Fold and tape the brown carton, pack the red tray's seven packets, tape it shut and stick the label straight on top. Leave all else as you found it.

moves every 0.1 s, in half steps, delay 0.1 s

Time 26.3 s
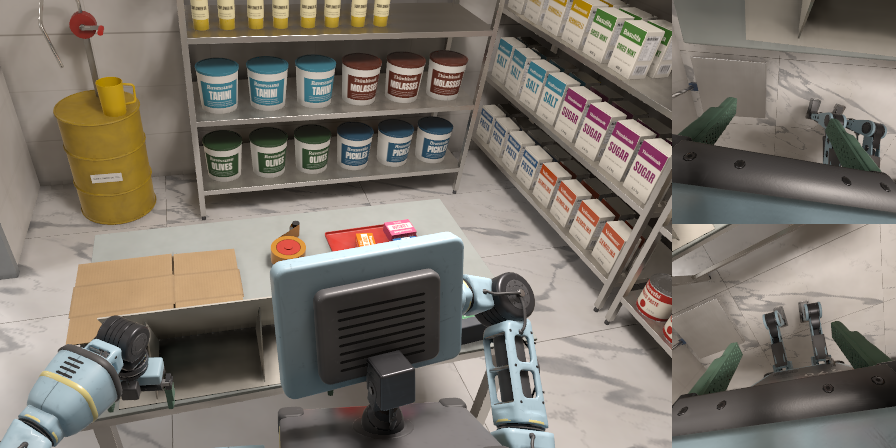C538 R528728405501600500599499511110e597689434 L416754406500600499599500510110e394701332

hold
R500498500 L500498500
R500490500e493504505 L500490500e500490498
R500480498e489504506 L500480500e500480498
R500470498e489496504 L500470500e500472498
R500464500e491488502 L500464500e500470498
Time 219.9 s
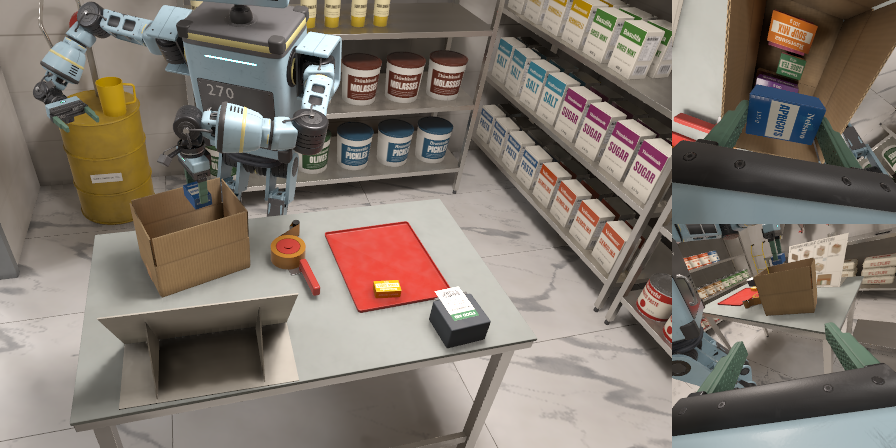C538 R302723649575517437436500424096e301659719 L413721550501600501446500584079e489672564

L477600494
L496616497
L503618496
L505616497498500500500
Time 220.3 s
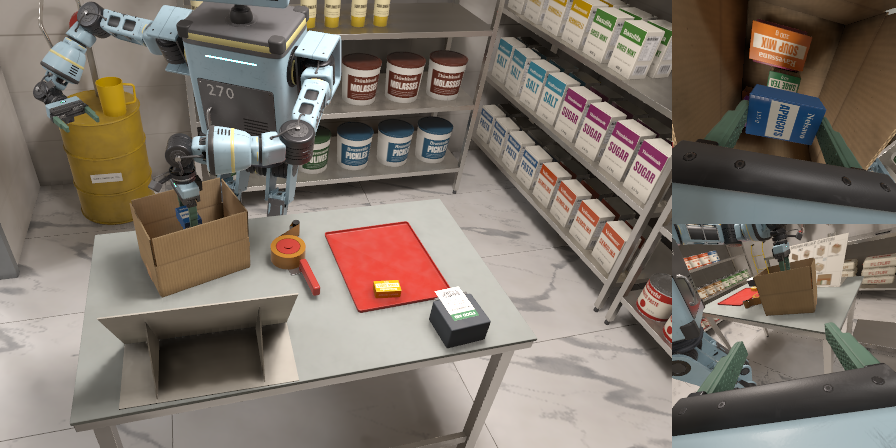C538 R302723649575517437436500424096e301659719 L410744549500600501448499585079e485684567

L502604498
L502580500
L502554498
L502528498
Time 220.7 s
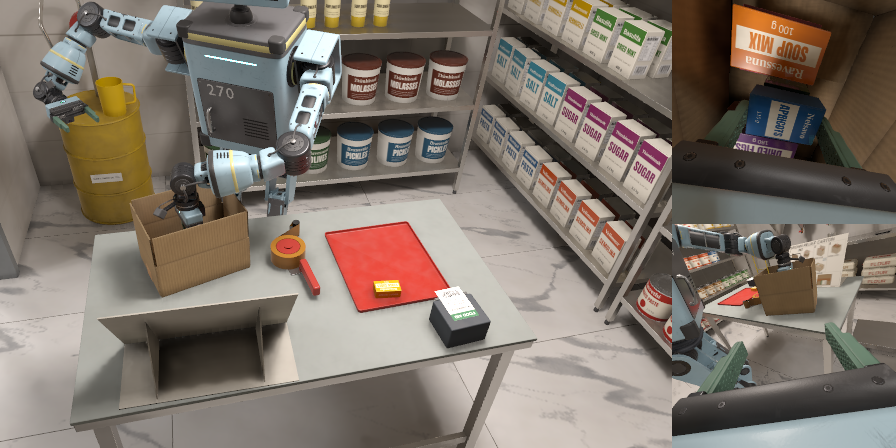C538 R302723649575517437436500424096e301659719 L410762549500600500448500585079e483693570

L502510500500500500514
L500500500
hold
hold
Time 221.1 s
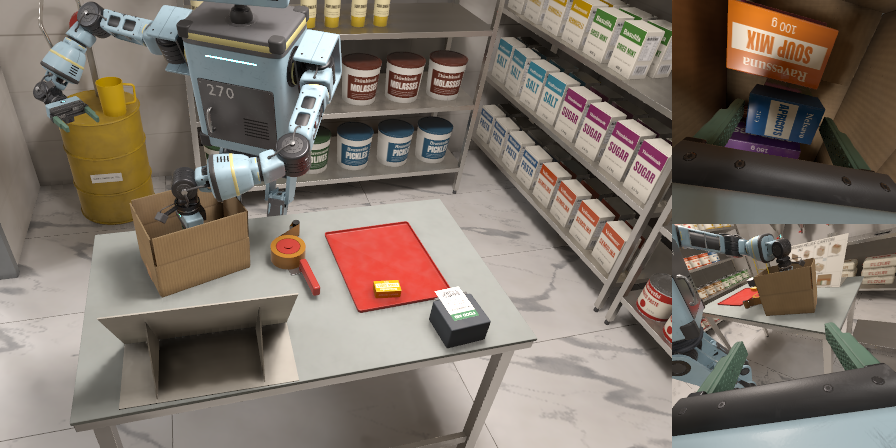C538 R302723649575517437436500424096e301659719 L410763549500600500448500585093e483694571

hold
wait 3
L500446500
L500394500
L500370500e512436478
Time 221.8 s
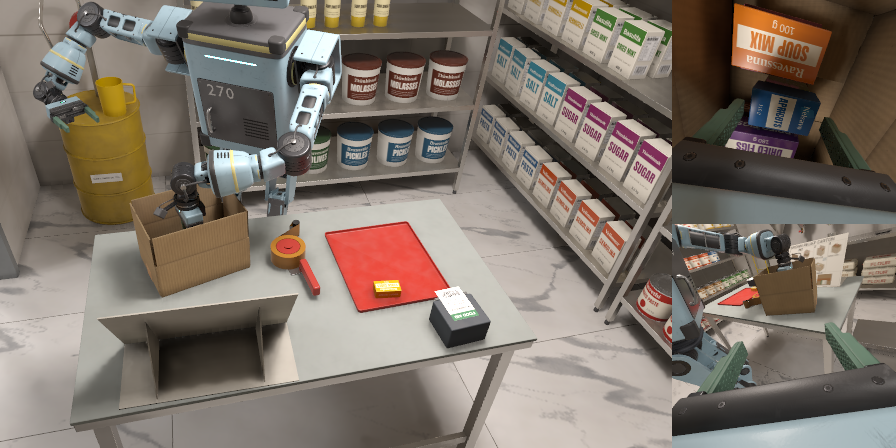C538 R302723649575517437436500424096e301659719 L410751549500600499448501585093e485689569

L502376502502500500500e510436481
L506382501e511440486
L519394497502502500497
L549428491500504500500
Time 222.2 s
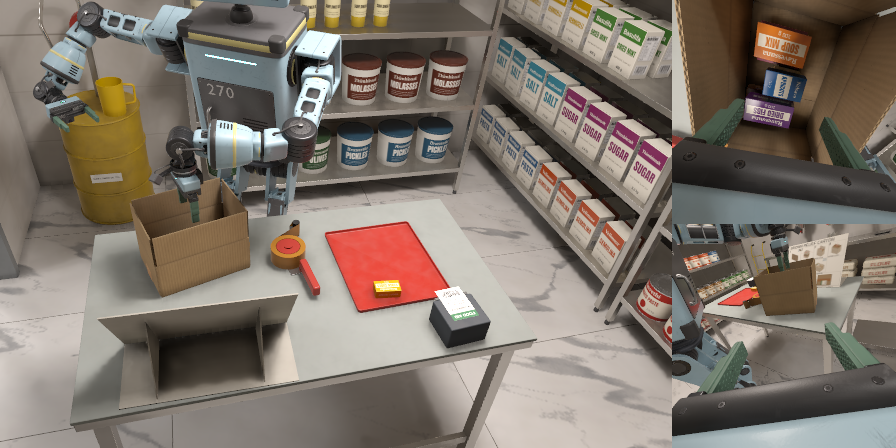C538 R302723649575517437436500424096e301659719 L412726549499600500448500586092e488676565

L582462487500506498496
L607488483502508498500
L620500480500508500500
L624508478500508500500e613498515
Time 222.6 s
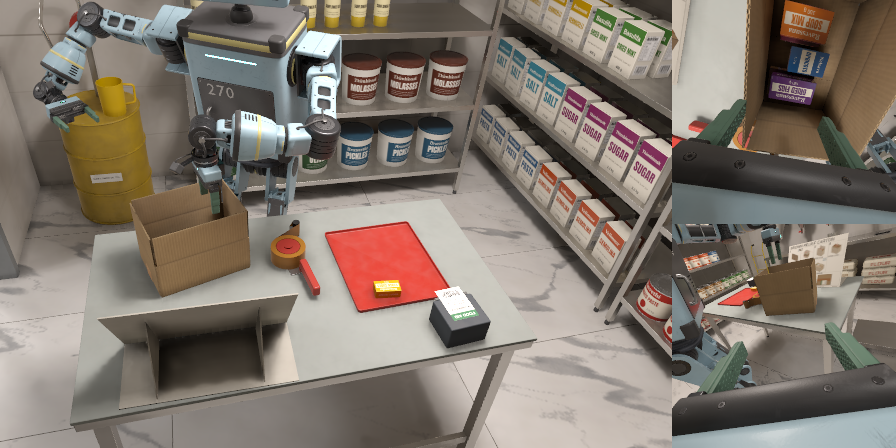C538 R302723649575517437436500424096e301659719 L434722545500600499453500588088e508675565

L622508480500508500496
L622506480500508500500
L624506480502508498500
L624506480502508498500
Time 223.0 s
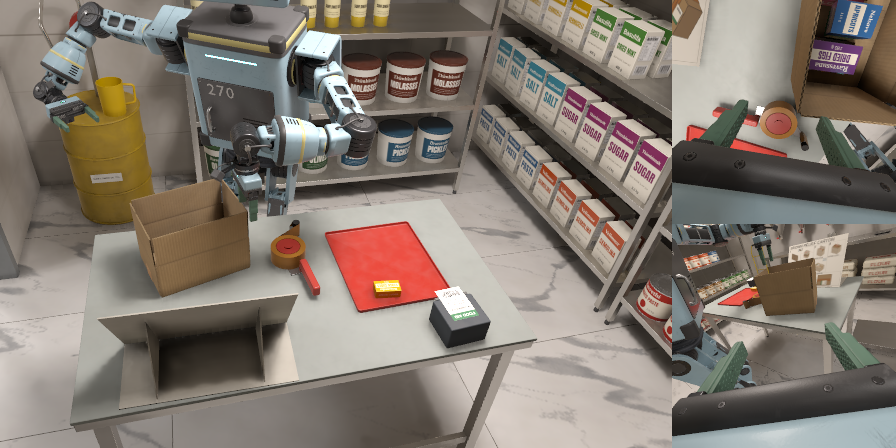C538 R302723649575517437436500424096e301659719 L460723541500600500459500591084e531674572

L624508480500508500495
L624506478500508500500e584486550
L624506480500508500500e574482550
L624506480500508500500
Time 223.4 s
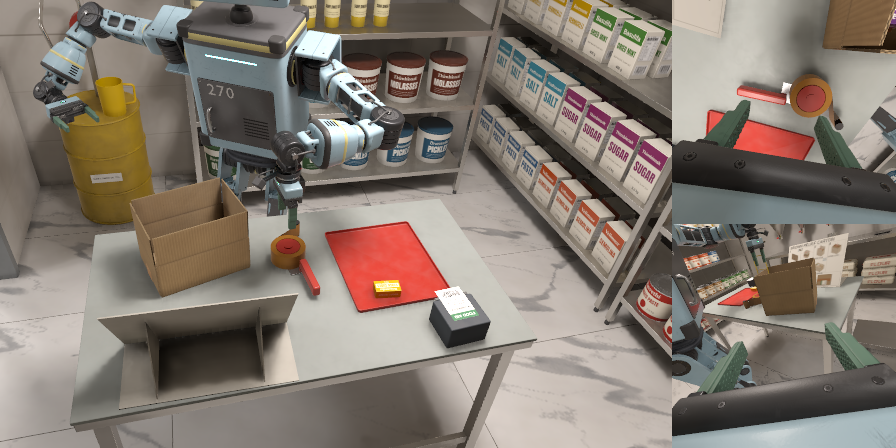C538 R302723649575517437436500424096e301659719 L487725536499600500465500593079e549672582

L624506480500508500496
L624508480500508498500
L622508480500510498500
L622506480500510500500
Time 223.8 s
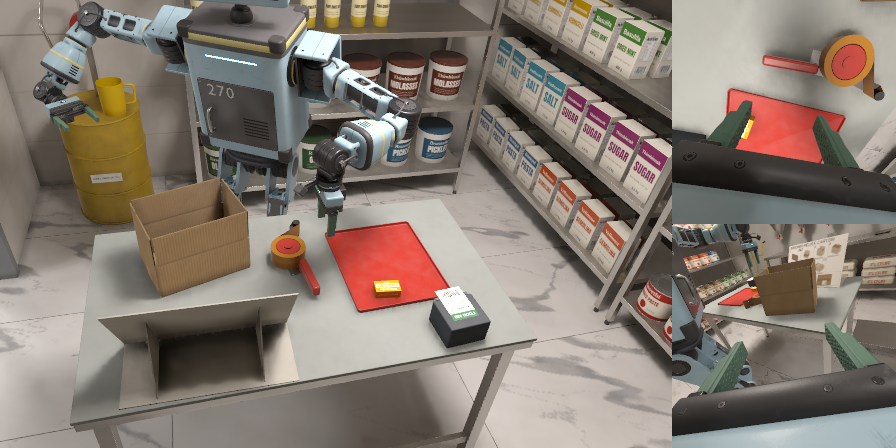C538 R302723649575517436436500424096e301659719 L514726532500600500471500596075e561670593

L624506480500508500495
L622508480498508500500
L617512481498508500500
L603524483500508500500
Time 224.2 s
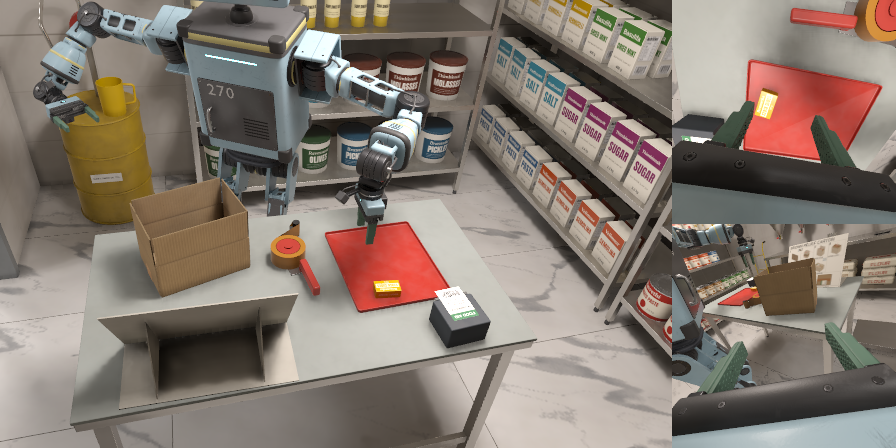C538 R302723649575517437436500424096e301659719 L540728527499600500477500597070e566669600

L584542487500508498500
L557570490498508498500e497508495
L534592492498508498500
L515608495498510500500
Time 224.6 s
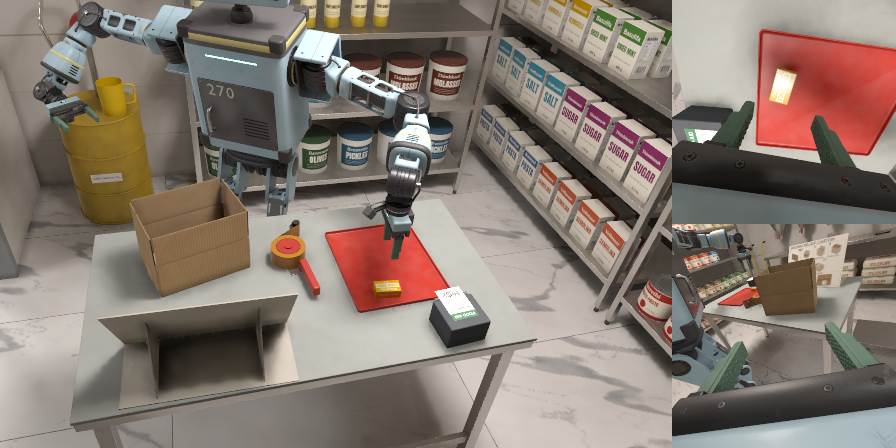C538 R302723649575517437436500424096e301659719 L554742525500600500483500599070e565671599

L504614499500508500500
L500574500
L498524502498502498500
hold
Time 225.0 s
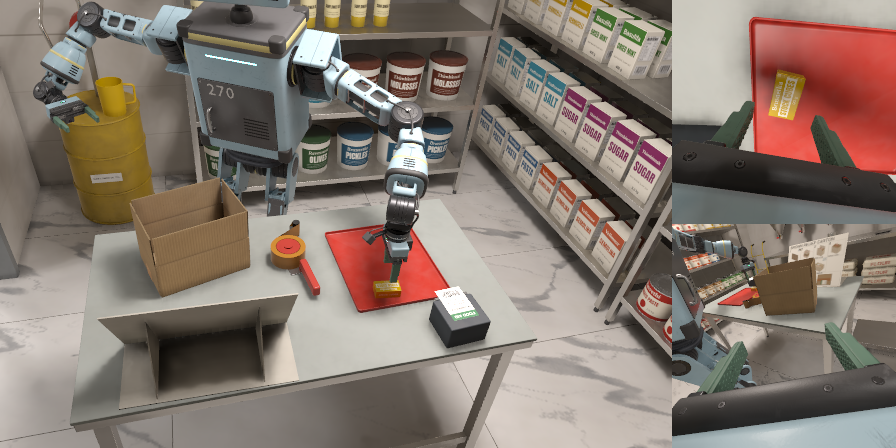C538 R302723649575517437436500424096e301659719 L555758524500600500487500599070e562676597

L498500502500500500500
hold
hold
L500536502
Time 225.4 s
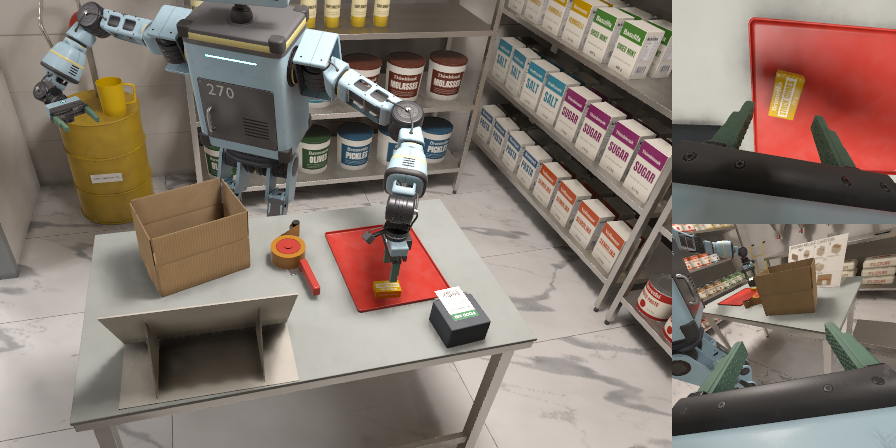C538 R302723649575517437436500424096e301659719 L555758525500600500487500599070e562676597

L501568504
L501574504
L500560502
L500554502
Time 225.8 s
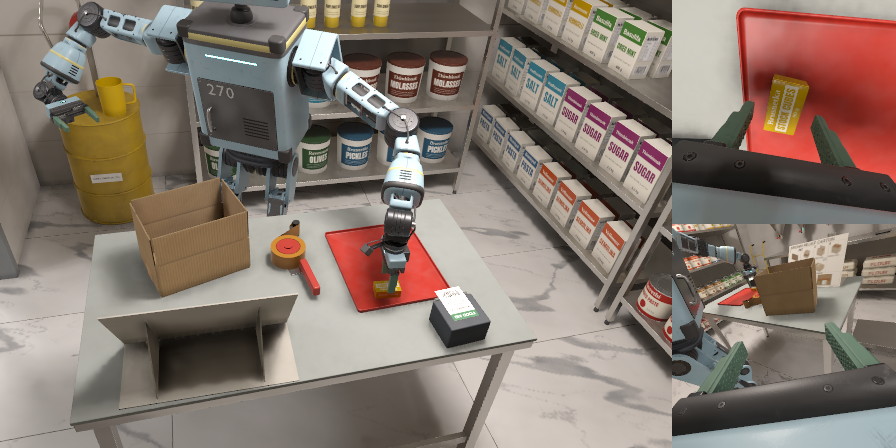C538 R302723649575517437436500424096e301659719 L555772525500600500487500599070e559683595

L500546500
L500524500
L500508500500500500461
hold
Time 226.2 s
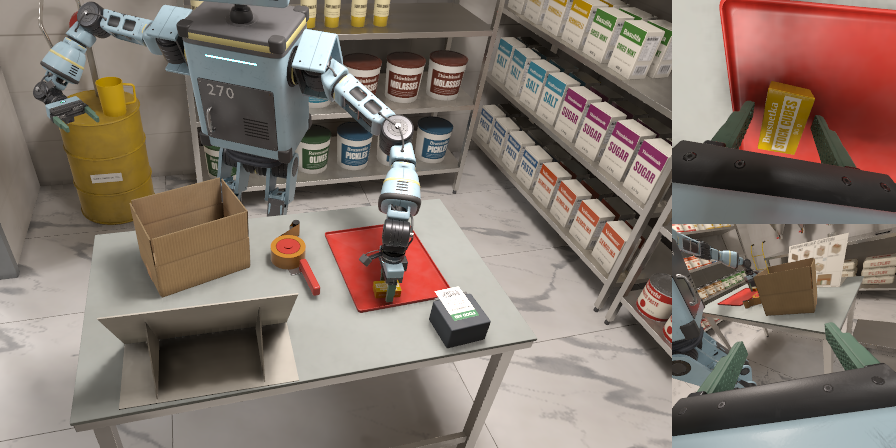C538 R302723649575517437436500424096e301659719 L555778526500600500487500599065e556686593

hold
hold
hold
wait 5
L496450501
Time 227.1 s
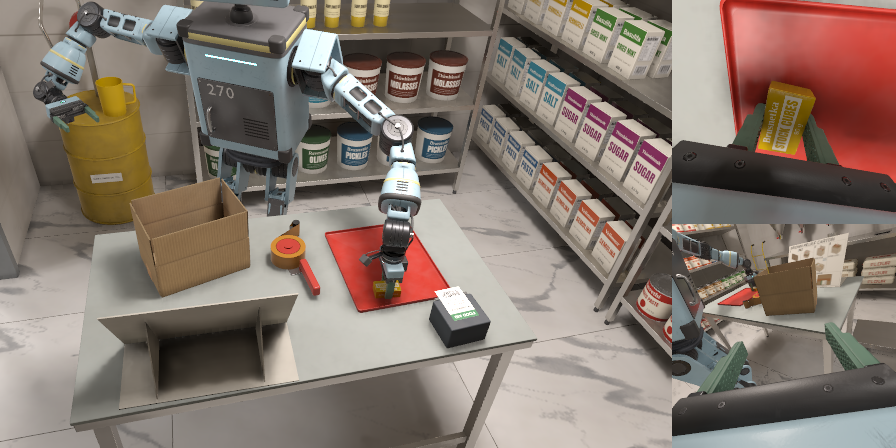C538 R302723649575517437436500424096e301659719 L555778526500600500487500599044e556686593

L486402501500494500500e537444521
L465382502500482500500e534440523
L440394507502470500500e522456514
L422396504500462500500
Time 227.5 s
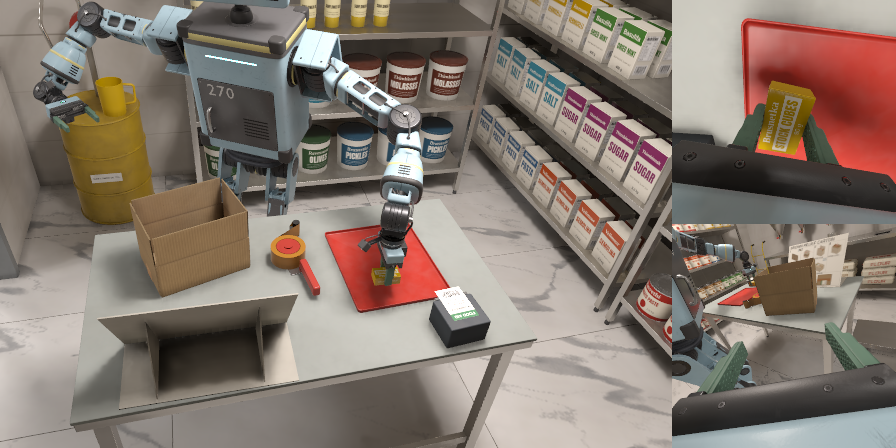C538 R302723649575517437436500424096e301659719 L549759526500600500478500598044e563675597

L416400505502458500500
L411398506502456500500
L409398505502456502500
L405408507502456502500
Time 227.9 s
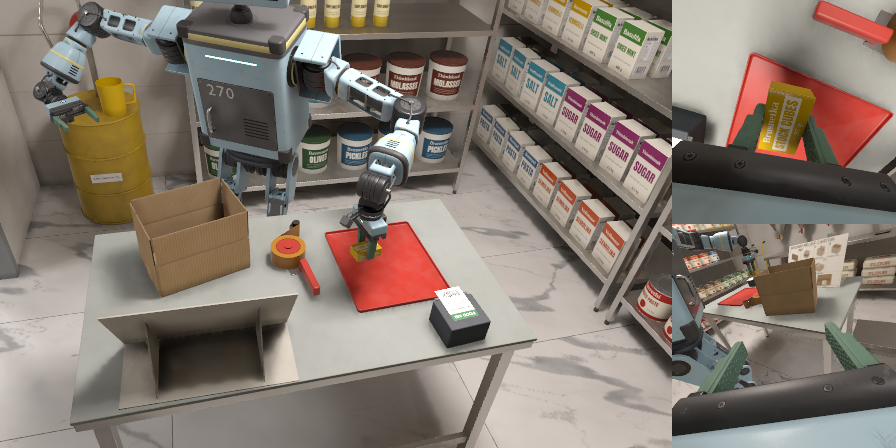C538 R302723649575517437436500424096e301659719 L531737527500600500449501586044e563671596

L401420508502456500500
L393438506500456500500
L385458505500458500500e456494453
L377478507502458500500
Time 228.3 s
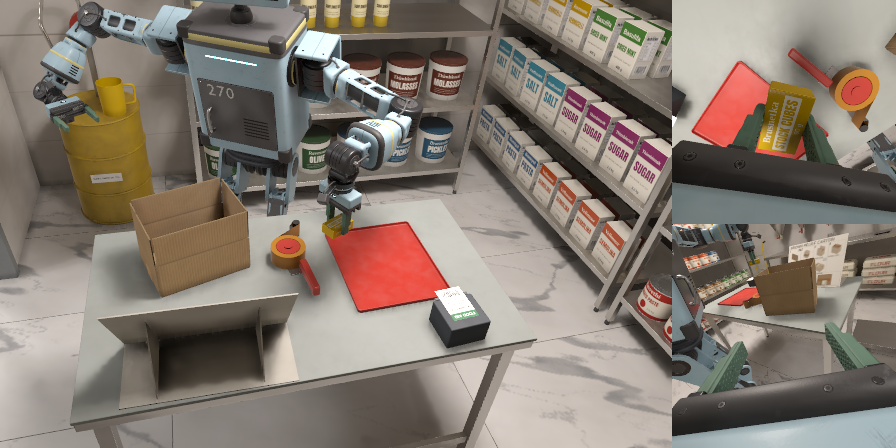C538 R302723649575517437436500424096e301659719 L509721529500600499424500565044e556669588

L370490508500456500500
L366498508500456500500
L367498506500456500500
L369500506500456500500e412506449
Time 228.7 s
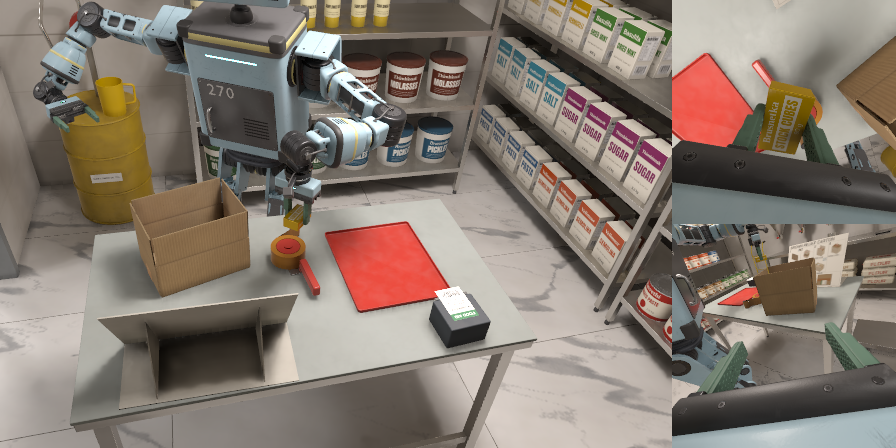C538 R302723649575517437436500424096e301659719 L481719530500600500407500537044e539672575

L366500508500458502500e405502454
L368498508500458502500
L366498509500456500500
L366500508498456500500
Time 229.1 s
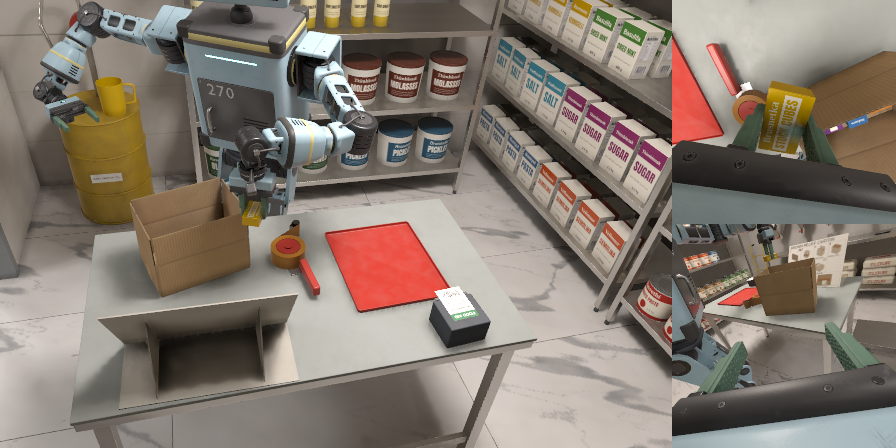C538 R302723649575517437436500424096e301659719 L452719532500600500400500506044e517673566

L368500508498458502500
L368498508500458502500e380494490
L368500508500456500500e374490501
L372502509498458500500e374492511
